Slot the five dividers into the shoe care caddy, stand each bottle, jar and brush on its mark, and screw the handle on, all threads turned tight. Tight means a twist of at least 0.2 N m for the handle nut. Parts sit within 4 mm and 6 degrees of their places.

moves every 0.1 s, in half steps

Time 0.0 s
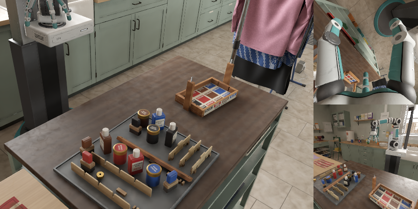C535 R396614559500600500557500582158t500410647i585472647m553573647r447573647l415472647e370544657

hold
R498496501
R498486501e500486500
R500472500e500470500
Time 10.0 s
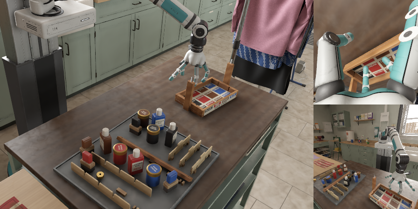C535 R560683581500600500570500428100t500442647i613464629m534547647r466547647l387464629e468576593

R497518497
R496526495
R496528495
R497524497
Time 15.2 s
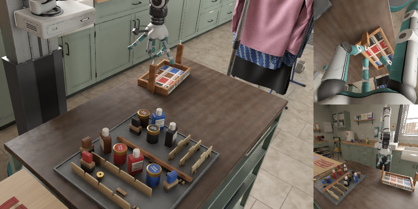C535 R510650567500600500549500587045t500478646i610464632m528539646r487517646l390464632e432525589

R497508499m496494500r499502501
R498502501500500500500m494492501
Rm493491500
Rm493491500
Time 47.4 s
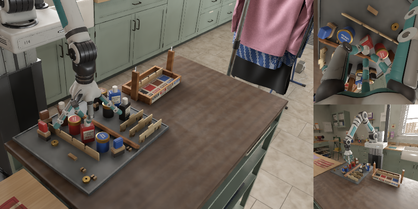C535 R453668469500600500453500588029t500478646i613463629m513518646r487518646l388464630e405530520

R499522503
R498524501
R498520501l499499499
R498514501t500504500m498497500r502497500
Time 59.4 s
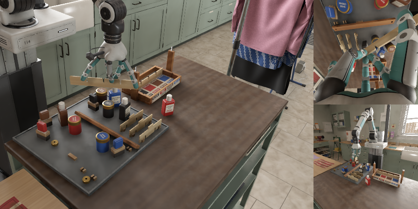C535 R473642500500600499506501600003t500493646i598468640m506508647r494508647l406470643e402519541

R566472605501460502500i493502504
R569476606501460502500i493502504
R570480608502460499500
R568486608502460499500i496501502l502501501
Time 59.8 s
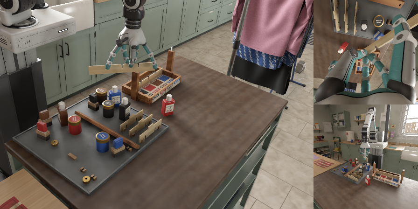C535 R489638523499600498476502597003t500493646i591470644m506508647r494508647l408470644e407519549

R565488607501460502500
R567490607501460502500
R568494608502460499500
R568500608502460499500
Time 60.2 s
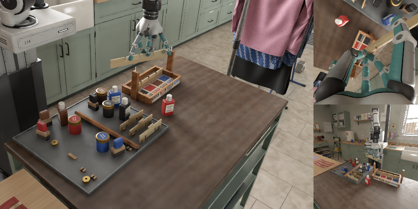C535 R504637548498600497447501585003t500493646i589471645m506508647r494508647l410471645e415523557

R568504608501460502500
R567508607501460502500
R564514606502460499500
R557524593502466499500
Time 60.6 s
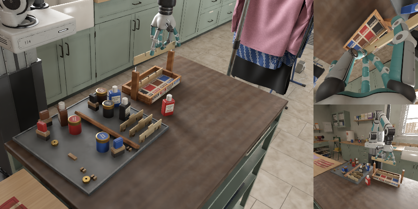C535 R519639571498600497424500565003t500493646i589471645m506508647r494508647l410471645e426532566

R545532574502472499500
R526540543502482499500
R509552518
R499578503
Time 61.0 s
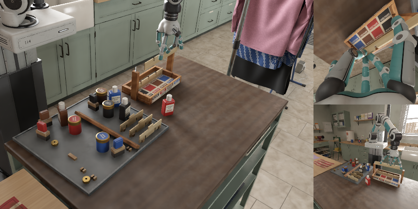C535 R524648580497600497418500557003t500493646i589471645m506508647r494508647l410471645e434540571

R497600499
R497602499500500500500
R497588499
R496562500
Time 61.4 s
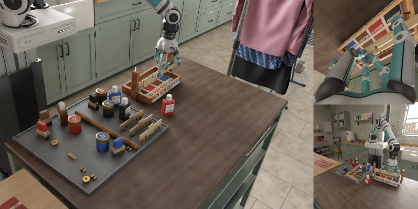C535 R524672580497600497418499557003t500493646i589471645m506508647r494508647l410471645e441550572

R496538500
R496522500
R497512499
hold
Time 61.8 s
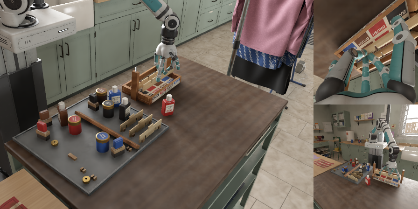C535 R524676580497600497418499557003t500493646i589471645m506508647r494508647l410471645e443554572

R497498499
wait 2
R497494499503498501500
R499490498505496502500t500509496m494494496r506493495l501500500
R499496498
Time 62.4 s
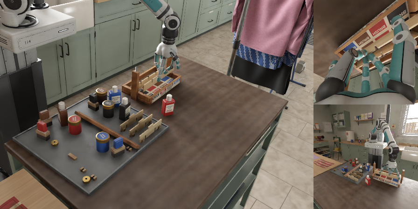C535 R524675580496600499417497555003t500493646i589471645m506509647r494508648l410471645e443554572

R498508496502500499500
R497512499502500499500
R496512500t500508495m493492495
R495510498
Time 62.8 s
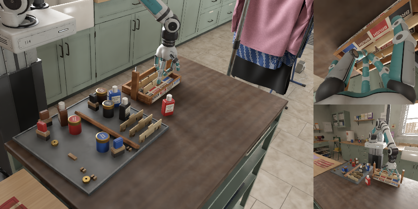C535 R524679580497600500417497555003t500494646i589471645m506509648r494509648l411471645e444555571

R494510496498500501500
R495508498
R496506502498498501500
R494506502496498502500
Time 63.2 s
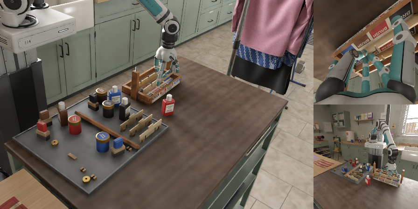C535 R524681579496600499416497555003t500493646i589471645m506509648r494509648l411471645e445557571

R494506502497498503500
R499508503497500503500
R501508502496500502500
R501504502
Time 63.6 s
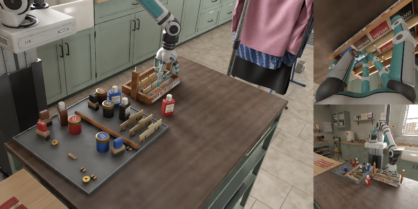C535 R524683580494600496416497554003t500493646i589471645m506509648r494509648l411471645e446559573

hold
hold
R497502499504502498500
R497506499505502496500
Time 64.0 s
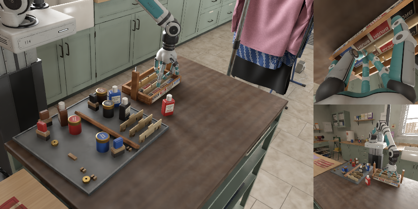C535 R524684580494600498417497555003t500493646i589471645m506509648r494509648l411471645e446560572

R497510499507500495500
R497510499509500494500
R496512500
R496508500t500506496m495495496r505495496
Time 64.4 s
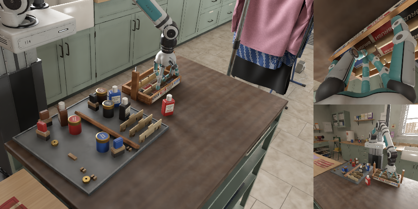C535 R524686580497600502417497555003t500494646i589471645m506509648r494509648l411471645e446559571

Rt500502499m498498499r502498499
R497500499t500499500m501500500r499500500
Rm501500500
Rt500499500m501501500r500501500
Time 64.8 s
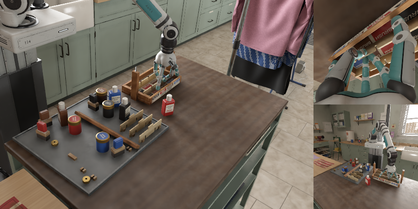C535 R524686580497600502417497555006t500492647i589471645m507510648r492510648l411471645e446560571

Rr500501500
Rt500497499m502503499r499503499
Rt500493500i508498496m502504499r498503499l493498497
Rt500494500i513496492m502502499l488496494
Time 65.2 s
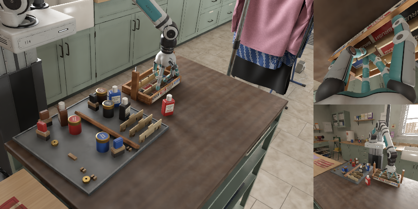C535 R524686580497600502417497555013t500487646i593470643m509513647r491512647l407470644e446560571

Ri513496492m501501500l480493486
R496486500i513496491r500500499l483495487
R496468500i510497493l489497491
R497438493500506500500i508497494
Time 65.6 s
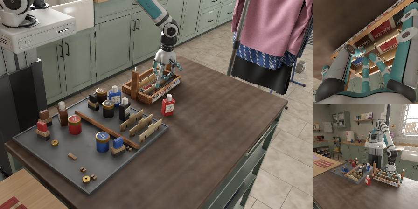C535 R524682580497600502417497556015t500485646i608465633m509513647r491513646l388464630e445558571

R496412484500514500500i505498495
R492402464500532500500i503499497
R487408442498554501500
R487426419498576501500
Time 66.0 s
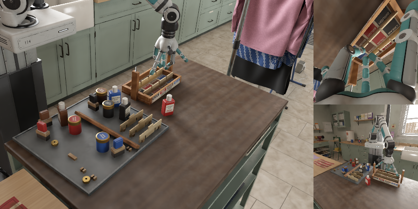C535 R523662570498600502438497579015t500485646i610464632m509513647r491513646l387464630e439546567

R483444405496590502500l500499499
R483464399496596502500
R482478397496598502500
R482490397498598501500
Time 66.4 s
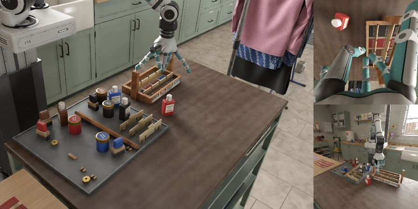C535 R520656548498600501507499600015t500485646i610464632m509513647r491513646l388463629e434540557

R482500397498598501500l499500500
R482508397496600502500
R482512397496600502500
R482518397497598499500
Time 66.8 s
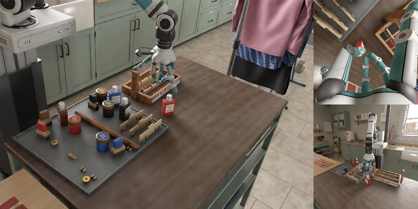C535 R517658528498600501567501574015t500485646i610464632m509513647r491513646l387463628e433541548

R482522397497598499500
R482528397497600499500
R482536397497600499500
R483540399497596499500
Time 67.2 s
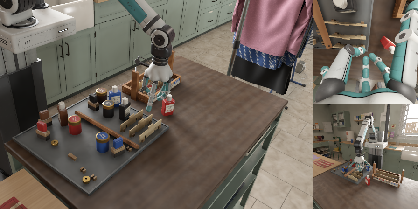C535 R514665503499600500600501499015t500485646i610464632m509513647r491513646l387463629e434547537

R482546404497592499500
R485546420497578499500
R489542440499558498500
R491532463499538498500
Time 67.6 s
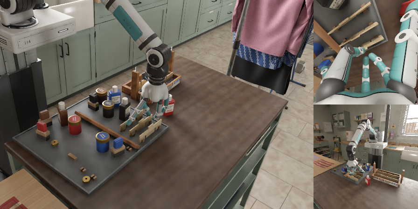C535 R512675486499600500586501449015t500485646i610464632m509513647r491513646l387463629e436556527

R493526477500522500500
R495518489500510500500
R498512494
R497506499
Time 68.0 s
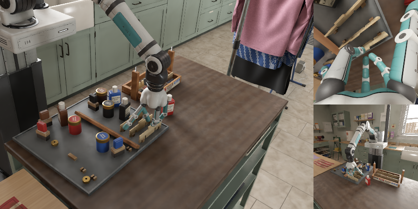C535 R511680484499600500582501443015t500485646i610464632m509513647r491513646l387463629e437560525

hold
hold
R496506500499502498500
R496514500
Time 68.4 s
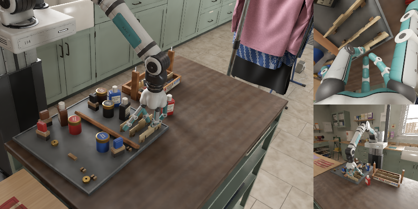C535 R511681484500600500581500442015t500485646i610464632m509513647r491513646l387463629e437560525

R496520500499502498500
R497522499
R497522499
R497518499t500501500m498498499r501499500
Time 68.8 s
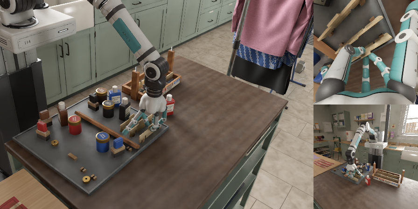C535 R511686484500600500581500441015t500485646i610464632m509513647r491513646l387463629e438563524

R496510502t500504500m497495499r503496500
R496504502t500504500
Rt500504500m497496500r503496500
Rt500504500m497496500r503496500
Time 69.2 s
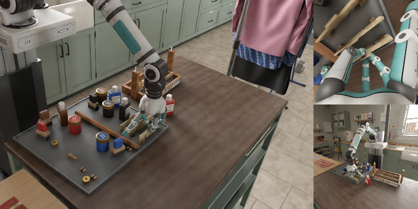C535 R511687484500600500581500442006t500489646i610464632m507509647r493509647l387463629e438564524

R497498499t500504500m496496500r504495500
Rt500499500m496496501r505494501
R497496499t500503498m497497497r504496498
R497484499t500506496i501500499m495495495r505495494l503501502
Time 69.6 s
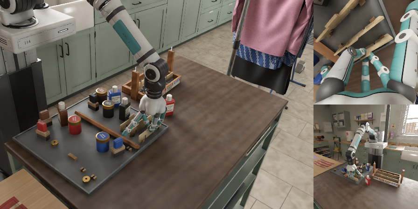C535 R511687484500600500581500442003t500489647i610464632m507507648r494506649l387463629e438564524

R498466501t500510494i497501502m493494493r506493492l506502506
R496440506500498500500t500509495i495502505l506502505
R494422513500492500500i495502504m493493495l506502505
R495410535500478500500i496501503l506502505
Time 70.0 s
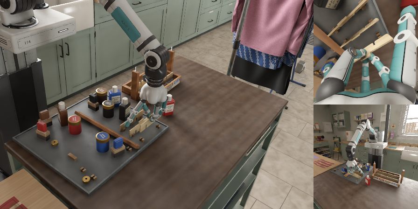C535 R511673487501600500584499445002t500491646i603467638m506507647r494507647l394466635e435556526

R493410561500464500500i496501503l506502505
R492416585500452500500i496501503r507492494l506502504
R490426599501444502500i498501501l505502503
R489438606501440502500
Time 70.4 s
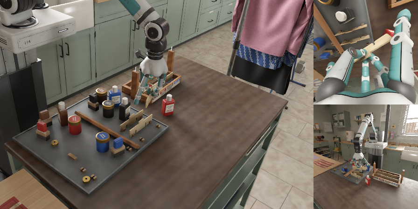C535 R509656506501600499598499480002t500491646i598468641m506507647r494507647l402468640e429541537

R489446610501436502500m494492494l505502503
R488458615501434502500l506502503
R487468617503432501500
R488482619502430499500m493493494r507493494l504501502
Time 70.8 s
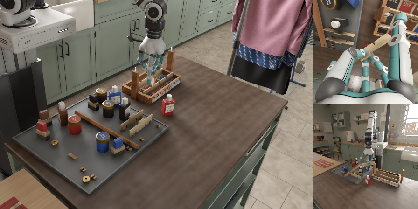C535 R507648531501600500595500531002t500491646i595469643m506507647r494507647l407470643e423531549

R489494621502430499500l504501502
R487516617501434502500
R488540609501438502500
R490564588502448499500
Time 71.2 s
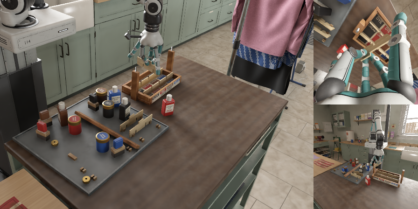C535 R505654556500600500569500572002t500491646i595469643m506507647r494507647l411471645e423529560

R492578566502462499500
R493580542502476499500
R496572521502488499500
R497552508
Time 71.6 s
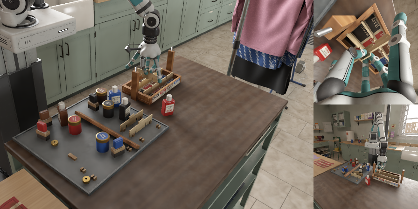C535 R504671564500600501557500582002t500491646i595469643m506507647r494507647l411471645e430536564

R496534502500498500500
R496520500
R496510500
R497502499
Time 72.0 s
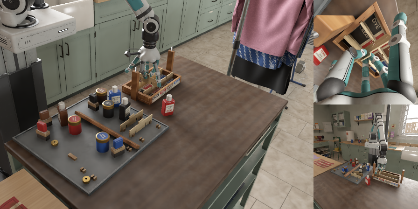C535 R504675565500600500556500583002t500491646i595469643m506507647r494507647l411471645e433539564

hold
R497498499
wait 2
R497500499503502497500
R497504497507502495500
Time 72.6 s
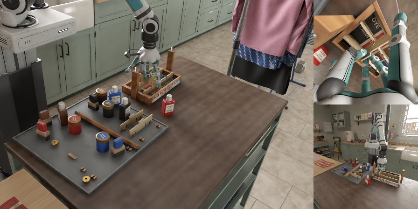C535 R504676564501600502557498582002t500491646i595469643m506507647r494507647l411471645e433539563

R495510498506502498500
R496514500
R498522501
R498528501
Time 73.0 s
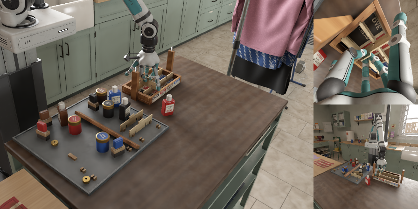C535 R504680564501600504557496582002t500491646i595469643m506507647r494507647l411471645e435541563

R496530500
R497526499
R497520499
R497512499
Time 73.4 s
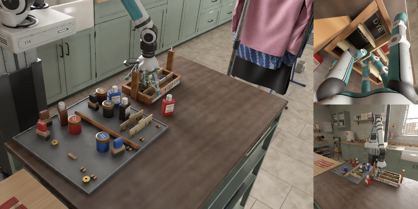C535 R504686564501600504557496582002t500491646i595469643m506507647r494507647l411471645e438544563

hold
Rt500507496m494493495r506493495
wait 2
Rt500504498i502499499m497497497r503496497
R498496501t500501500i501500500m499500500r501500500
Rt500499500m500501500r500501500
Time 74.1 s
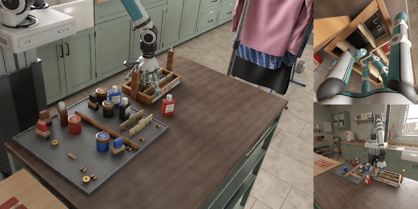C535 R504686564502600504557496582004t500490647i595469643m507508647r493508648l411471645e438545563

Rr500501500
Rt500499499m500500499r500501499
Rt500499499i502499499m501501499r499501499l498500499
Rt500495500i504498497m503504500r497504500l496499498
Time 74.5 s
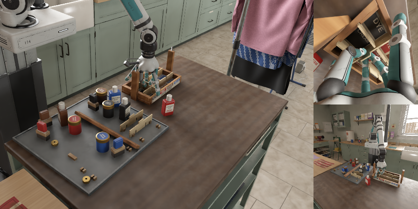C535 R504686564502600504557496582007t500489646i595470643m508508647r492509647l410471645e438545563

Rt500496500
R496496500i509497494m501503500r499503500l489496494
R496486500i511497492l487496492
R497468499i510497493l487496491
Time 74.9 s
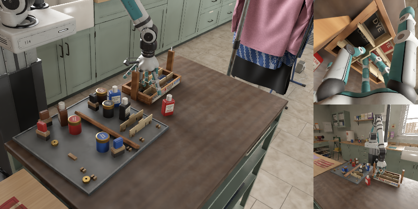C535 R504684564502600504557496582014t500485646i604466637m509512647r491512647l398467638e437544563

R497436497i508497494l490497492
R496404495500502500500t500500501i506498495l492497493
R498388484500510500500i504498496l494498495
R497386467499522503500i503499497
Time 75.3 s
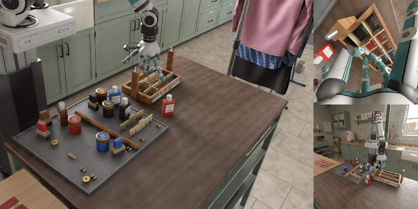C535 R504664562502600503562496579014t500485647i611464631m509512646r491512647l388464630e428534562

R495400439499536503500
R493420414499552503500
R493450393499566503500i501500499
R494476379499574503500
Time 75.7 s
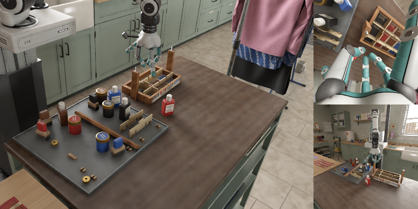C535 R503649542502600502589498546014t500485647i612463629m509512646r491512647l387464629e420527556

R492500374499578503500
R490518375499578503500
R492536378498576501500
R493548382496574502500
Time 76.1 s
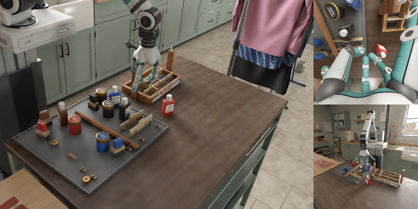C535 R502655515500600501599500489014t500485647i613463629m509512646r491512647l387464629e423532544

R492562389496568502500
R493572397497562499500
R493574419497550499500
R495570444497536499500
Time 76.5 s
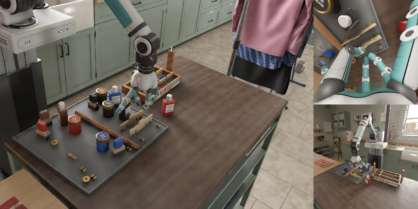C535 R502671494500600500586500448014t500485647i613463629m509512646r491512647l387464629e429543532

R495556467497522499500
R498540484499510498500
R498524494499504498500
R497514499
